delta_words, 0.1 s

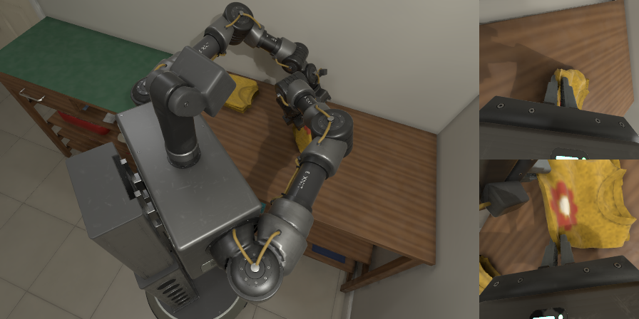R 273 862 732, 36 88 31, 49 11 -86, 8. L 389 862 805, 59 80 -8, 45 -41 -80, 8. Base. Camera 942, 4 84 54, 100 -4 0

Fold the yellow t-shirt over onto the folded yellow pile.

R left 1 tipaway 0 close 1 L right 0 tipaway 0 B500500569
